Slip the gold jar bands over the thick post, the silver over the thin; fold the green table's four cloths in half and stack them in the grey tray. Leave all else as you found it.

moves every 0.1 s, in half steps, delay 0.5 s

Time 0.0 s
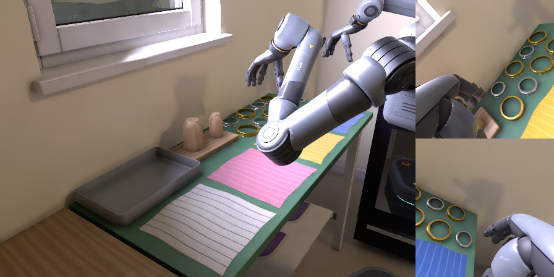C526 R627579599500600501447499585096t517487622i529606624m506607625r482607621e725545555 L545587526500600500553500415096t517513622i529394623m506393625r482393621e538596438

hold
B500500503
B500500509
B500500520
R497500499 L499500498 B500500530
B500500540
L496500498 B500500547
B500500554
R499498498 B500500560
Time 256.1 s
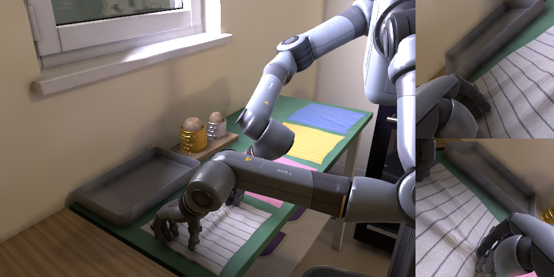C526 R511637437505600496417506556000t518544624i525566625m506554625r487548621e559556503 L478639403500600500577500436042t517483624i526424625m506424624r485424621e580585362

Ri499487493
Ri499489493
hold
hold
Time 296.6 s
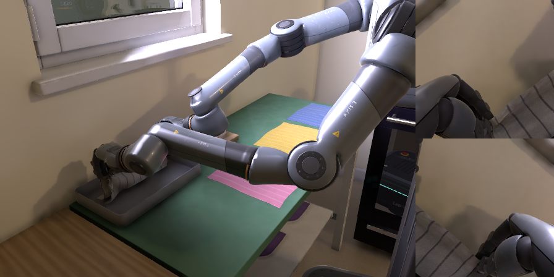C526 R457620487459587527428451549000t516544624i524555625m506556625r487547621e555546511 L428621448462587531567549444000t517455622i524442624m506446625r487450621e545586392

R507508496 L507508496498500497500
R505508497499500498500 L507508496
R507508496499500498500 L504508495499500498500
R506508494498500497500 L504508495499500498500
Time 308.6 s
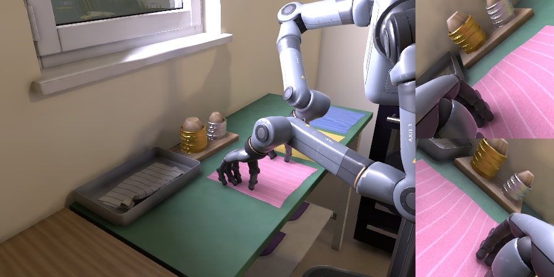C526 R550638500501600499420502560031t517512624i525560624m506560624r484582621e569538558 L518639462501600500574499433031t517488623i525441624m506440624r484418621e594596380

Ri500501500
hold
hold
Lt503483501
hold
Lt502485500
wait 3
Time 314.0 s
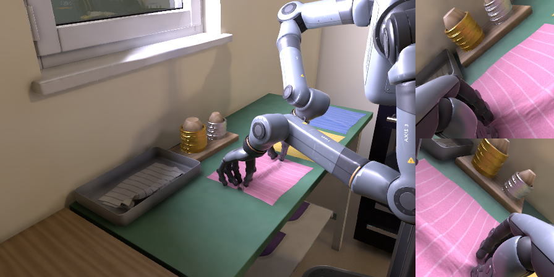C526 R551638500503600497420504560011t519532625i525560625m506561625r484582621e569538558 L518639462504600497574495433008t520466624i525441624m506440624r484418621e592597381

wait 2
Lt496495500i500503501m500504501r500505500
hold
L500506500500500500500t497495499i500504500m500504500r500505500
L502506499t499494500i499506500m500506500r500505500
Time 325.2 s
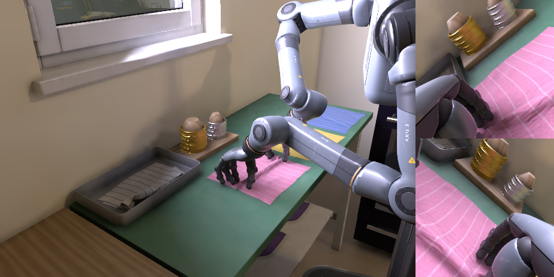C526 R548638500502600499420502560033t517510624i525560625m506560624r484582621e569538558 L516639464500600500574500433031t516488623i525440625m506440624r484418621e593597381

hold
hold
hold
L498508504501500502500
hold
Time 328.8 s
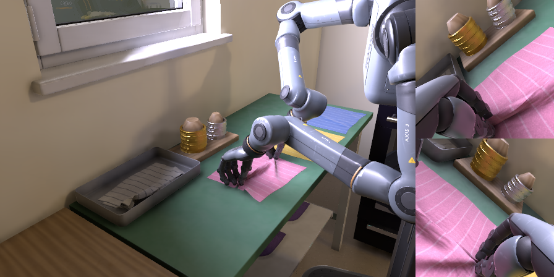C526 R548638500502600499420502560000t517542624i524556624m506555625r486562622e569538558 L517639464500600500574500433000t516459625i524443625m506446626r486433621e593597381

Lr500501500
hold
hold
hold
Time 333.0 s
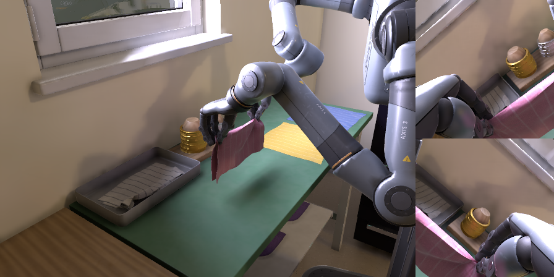C526 R528596485489599508418486556000t516544623i524554624m506555625r487549621e562514549 L499597448489599509576514436000t516457624i524446624m506447626r487453621e583595378

R441496452504500507500e486518445 L441498452504500507500
R439498464502500508500 L440498462504500507500
R436500482504500511500 L435498481507500508500
R433498501508498514500 L433498501509498511500e466502521
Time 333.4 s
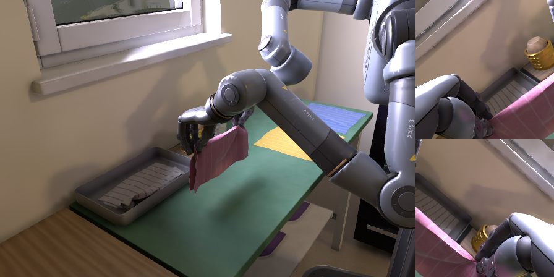C526 R515596473485598511419481555000t516544623i524554624m506555625r487549621e556516535 L486596435486598512575519437000t516457624i524446624m506447626r487453621e580593375

R430498516509498515500 L432498515511498514500e464506529
R428500527509500515500 L429498526511500514500e460504531
R428500532509500515500 L429500533511500514500
R428500536509498515500 L430502535511500514500
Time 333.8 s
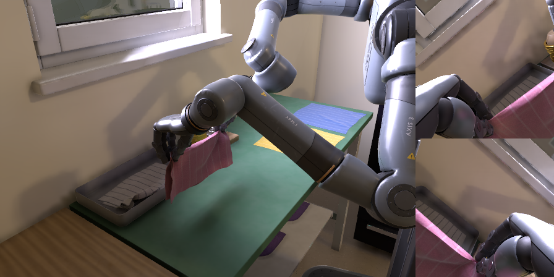C526 R501595463480597514420476555000t516544623i524554624m506555625r487549621e553519523 L473596425481597516574525437000t516457624i524446624m506447626r487453621e575591372

R431504537508498516500 L431504537511500514500
R433508540507500515500 L433506540510500513500
R435510544507500512500 L434512546509500511500
R436516545506500510500 L437516550508498509500
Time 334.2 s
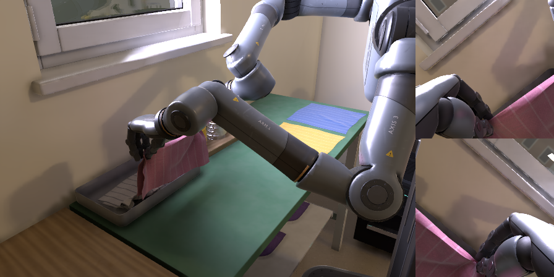C526 R485595467470593521423464552000t516544623i524554624m506555625r487549621e552520518 L456595429472593524571536440000t516457624i524446624m506447626r487453621e566591378

R438520549505500509500 L438518551505498509500
R441520549505498509500 L442520551505500509500
R446518546504498507500 L447518548505500509500
R452516540504500507500 L455516541504500507500
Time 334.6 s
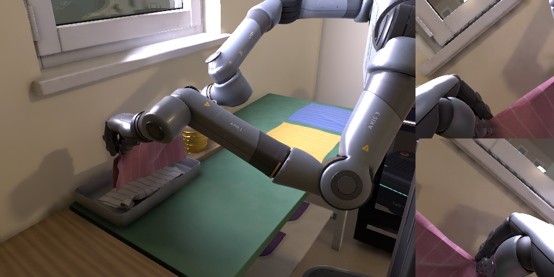C526 R469596476461588527427453550000t516544623i524554624m506555625r487549621e552522515 L441596437464588531567547443000t516457624i524446624m506447626r487453621e556590385

R464514529 L467512534503500505500
R477508521500500504500 L478508522502500503500
R490504511 L490504511
R498500504501500502500
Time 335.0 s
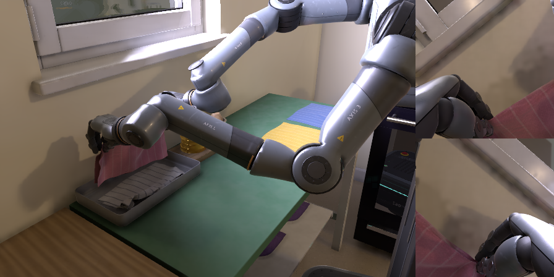C526 R456600486456584530430446547000t516544623i524554624m506555625r487549621e552528513 L427600448459584535564554446000t516457624i524446624m506447626r487453621e546587394

hold
hold
hold
hold
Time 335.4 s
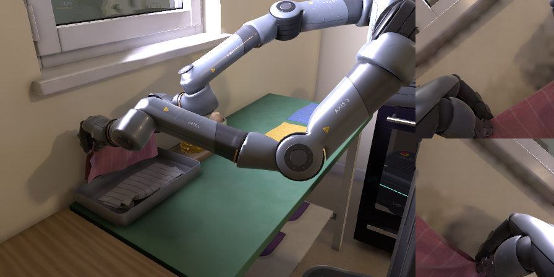C526 R448602492453582532432443547000t516544623i524554624m506555625r487549621e552533510 L419603454456582537563557447000t516457624i524446624m506447626r487453621e540584400

hold
hold
R500508500 L501508502
R500518500 L501516502
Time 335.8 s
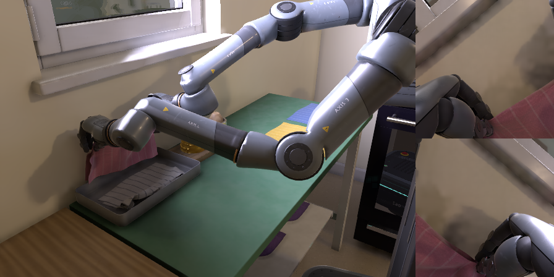C526 R448602492453582532432443546000t516544623i524554624m506555625r487549621e552534510 L419603454456582537563557447000t516457624i524446624m506447626r487453621e540584400

R502524499e504526500 L501524502
R504528500e506532506 L503528501
R508528498e507528503 L507528496
R510526494499498498500e505524504 L510526494499500498500
R513522490e505522509 L513524490498500497500
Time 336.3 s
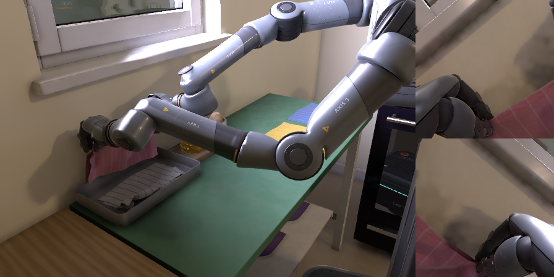C526 R448603492453582532432443546000t516544623i524554624m506555625r487549621e552534510 L419603454456582536563557447000t516457624i524446624m506447626r487453621e540584400

R514524489496500498500e505520504 L514524489498500497500
R517524490495500496500 L516522488498500497500
R516522488497500495500 L516520488497500495500
R516522488497500495500 L516520488495500496500
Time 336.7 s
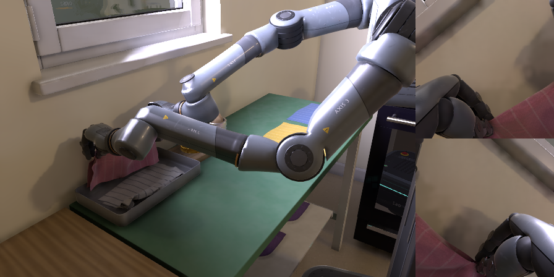C526 R449609492453582532432443546000t516544623i524554624m506555625r487549621e553540510 L420609454456582536563557447000t516457624i524446624m506447626r487453621e541585400

R516520488497500495500 L516520488495500496500
R518520487497500495500 L518520487496500493500e513510499
R518520487496500493500 L518520487496500493500
R518520487496500493500 L518522487495500496500
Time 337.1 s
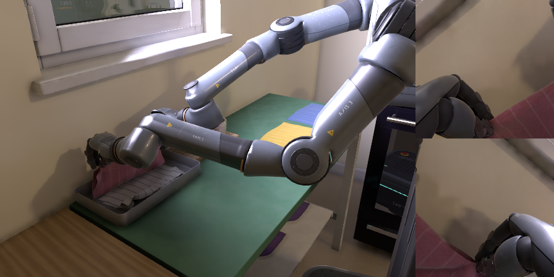C526 R452614489455584530430446547000t516544623i524554624m506555625r487549621e554544511 L423615451458584535564554446000t516457624i524446624m506447626r487453621e543586399

R518520487497500495500 L516520488495500496500
R518520487497500495500 L516520488494500494500
R518520487496500493500 L518520487494500494500
R518518487496500493500 L518518487497500495500
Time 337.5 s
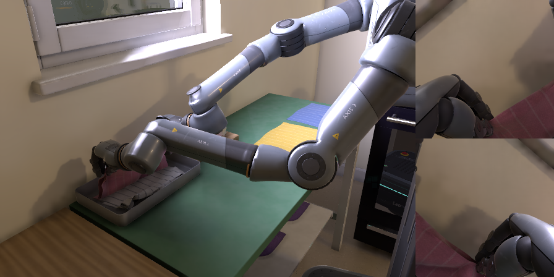C526 R456619487459587528428450549000t516544623i524554624m506555625r487549621e555546510 L427619448462587532566550444000t516457624i524446624m506447626r487453621e546588398

R520516486495500496500 L520516486497500495500
R520516486495500496500 L520518483494500494500
R520516486496500493500 L520516486494500494500
R520516486496500493500 L520514486496500493500
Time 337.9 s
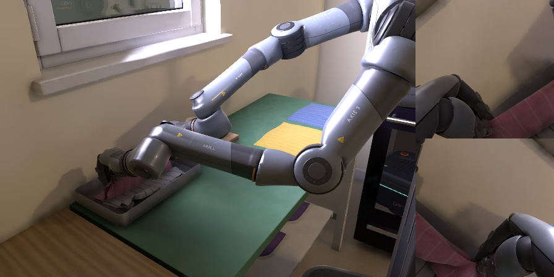C526 R460623484463589526426455550000t516544623i524554624m506555625r487549621e555547510 L431624445465589529568545443000t516457624i524446624m506447626r487453621e549589396

R520514486496500493500 L520514486496500493500
R518512487497500495500 L516512488495500496500
R513508490498500497500 L513508490496500498500
R506504494498500497500 L507504496
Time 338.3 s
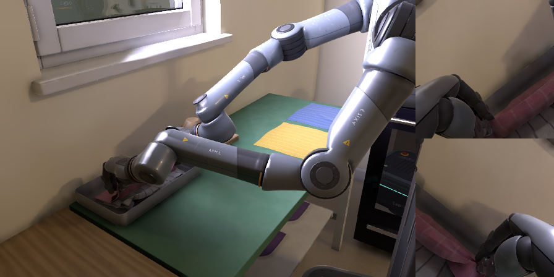C526 R464627480466591522424460551000t516544623i524554624m506555625r487549621e556549511 L435628442469592526570540441000t516457624i524446624m506447626r487453621e552591394

hold
hold
L500500500
hold
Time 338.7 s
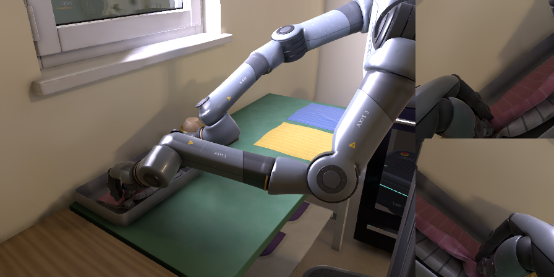C526 R468631477471594520423465552000t516544623i524554624m506555625r487549621e556550511 L439631439473594522572535440000t516457624i524446624m506447626r487453621e554592392

Rt507537478i498481490m500485493 Lt507462477m500515492
Rt505525486i499488494m500492495r500505501 Lt505473486i499513494m500508495r500495501
Rt502501497i500503499m500504498r499512501 Lt502497497i500498499m500495498r499485501
Rt501484500i501513500m500512499r499515500 Lt501515500i501487501m500488499r498482500
Rt501481501i501514501m500513500 Lt501518500i501486501m500486499r499488500
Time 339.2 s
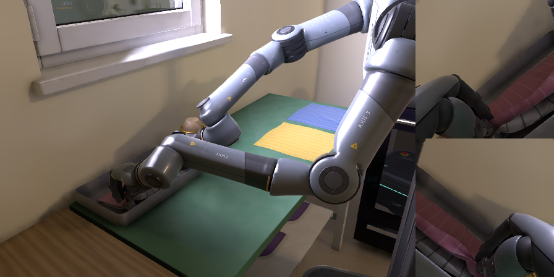C526 R469631477472594519422466553000t516544623i524554624m506555625r487549621e556550511 L440632438474594522572534440000t516457624i524446624m506447626r487453621e555592392

Rt501481502i501512501r499509500 Lt501519501i501487501m500488500r499491499
Rt500492501i500505501m500504501 Lt500508500i500496500m500495500
Ri500501500m500500501 Lt500502500r500497500
Ri500499500m500499500
Rt500501500 L500498500
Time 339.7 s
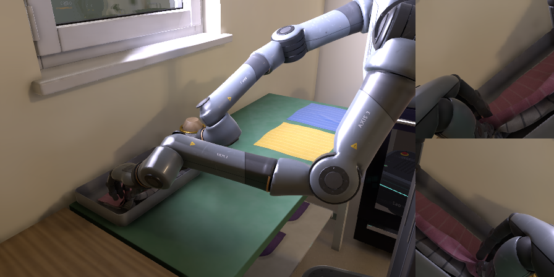C526 R469631477472594519422466553008t517537622i525561624m506562624r486561621e556550511 L440632438474594522572534440007t517463623i525439624m506439624r486438621e555592392

R502498499
L500496500
R501496502
L500496500
R500496500 L500496500
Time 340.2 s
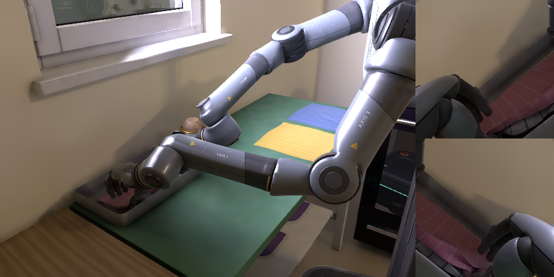C526 R469631477472594519422466553027t517525624i525569624m506568625r486568621e556550511 L440632438474594522572534440027t517475623i525432625m506432624r486432621e555592392

R502492499 L502492499
R502490499 L503490498
R502486499 L503488498
R503482498 L503484498
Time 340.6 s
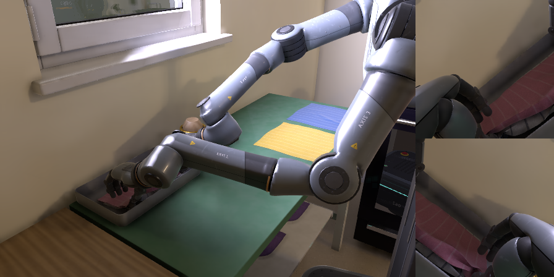C526 R469631477472594519422466553026t517525624i525568624m506568625r486568621e556550511 L440631438474594522572534440027t517475623i525432625m506432624r486432621e555592392

R505476497 L505476497
R507470496e491470508 L508470493
R509464495e489458504 L509464492
R510462494e489458502 L509460492
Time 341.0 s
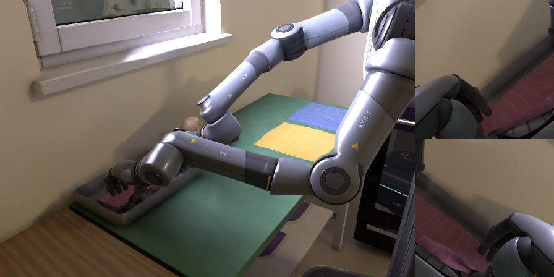C526 R469629476472594519422466553026t517525624i525568624m506568625r486568621e556549512 L441630438474594522572534440027t517475623i525432625m506432624r486432621e555592391

R509464492e493466504 L508462493
R507468496 L507470496
R503476498 L505478497
R505486497 L503484498
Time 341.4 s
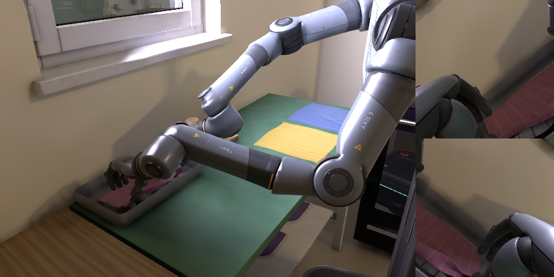C526 R471623476472594519422466553026t517526624i525568624m506568625r486568621e554545514 L442624437474594522572534440027t517475623i525432625m506432624r486432621e556592390

R503492498 L502492499
hold
hold
hold
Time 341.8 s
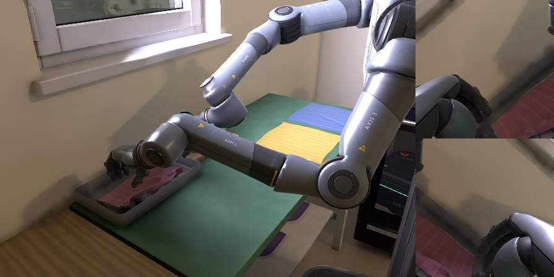C526 R472616474472594519422466553026t517526624i525568624m506568625r486568621e553537515 L444616436474594522572534440027t517475623i525432625m506432624r486432621e557592387

R507490496t500494500i501506500m500506500r499506500 L507488496499500498500t500506500i501494500m500494500r499494500
R515478493498500497500t500489500i501511500m500512500r499512500 L515476491498500497500t500511500i501489500m500488500r499488500
R524466490497500495500t500484500i501516500m500516500r499513500 L525466487494500494500t500516500i502484500m500484500r499484500
R537462487496500493500t500486500i501513500m500514500r499513500 L537462487493502492500t500514500i501487500m500487500r499487500
R551466488492500491500r499509500 L552464485492502491500m500492500
